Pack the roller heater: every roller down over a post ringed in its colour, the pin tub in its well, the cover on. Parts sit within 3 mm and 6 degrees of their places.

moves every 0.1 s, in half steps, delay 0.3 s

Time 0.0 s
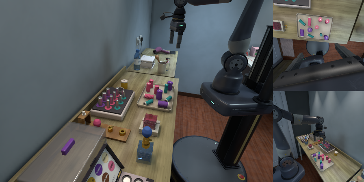C529 R558554492501600500487500599110e637475470

hold
B502503500
B507509500
B515518500
B522527500
R498500496 B528536500
B533542500
B537546500
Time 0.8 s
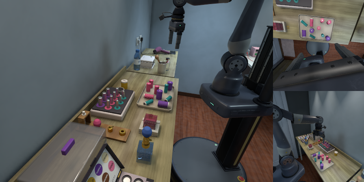C529 R554554484500600499487501599110e632475462

B540549499
B540550499
B541552500
B539550500
B536545500
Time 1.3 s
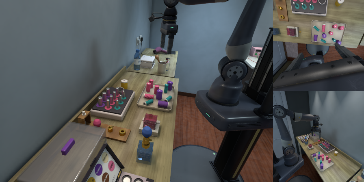C529 R537554456500600500487500599110e616475434

B532539500
B527534500
B521527500
B514518500
B507509500
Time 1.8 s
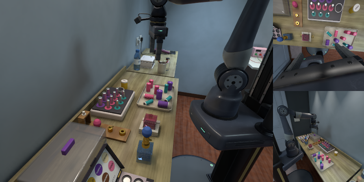C529 R522554432501600500487500599110e603475412

hold
hold
hold
hold
R506512517500500500496
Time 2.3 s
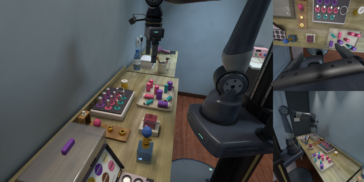C529 R519554425501600500487500599110e597475403

R513526539500500500486
R518544562
R524558578500500500490
R527562585
R529564589502500500490
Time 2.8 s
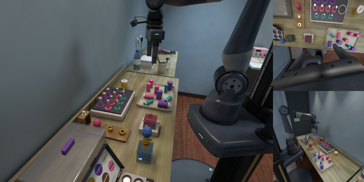C529 R521560433500600499487501599096e596475404

R527562587
R527564589502500500489
R527564589
R529566589500500500490
R527566589
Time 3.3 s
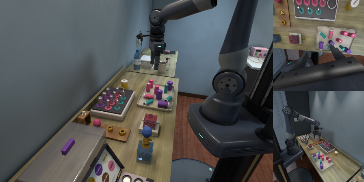C529 R528577456500600499487501599069e587477412

R527566587502498500491
R527568585
R524574582502500502494
R521582572
R517586560502500500500
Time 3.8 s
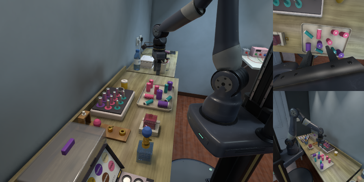C529 R536595479500600499486501599050e577482429

R513574539
R504554518
R503530506
hold
hold
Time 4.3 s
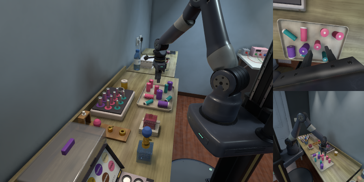C529 R540614492500600499486501599044e571491445

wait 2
R500500498
R500504496
R503512490
R504526487
R503538490
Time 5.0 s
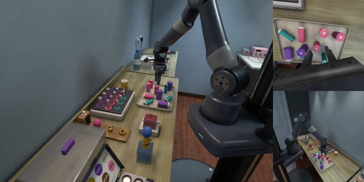C529 R540617492500600500487500599044e569493447

R501540494
R501534496
R500522498500500500477
R500510500
hold
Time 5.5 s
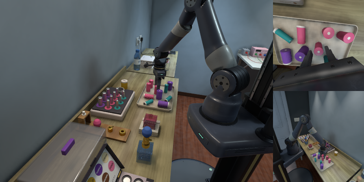C529 R540625490500600500487500599044e566496451

hold
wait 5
R502498498
hold
hold
hold
